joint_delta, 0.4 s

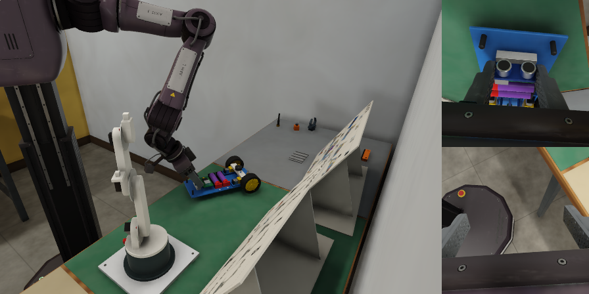R joints 62 63 -97 119 -40 4 -142, 321 -80 146, -9 63 -77, 99 15 0, 110. L joints 55 76 -109 111 -61 -51 -142, 249 456 49, 0 51 -86, -100 0 0, 45. Torso joints 834. Base. Camera 966 249 546, -83 34 -45, 38 93 0

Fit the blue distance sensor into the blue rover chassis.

R501498501498499500502500 L491488496481522502488491 B500500500
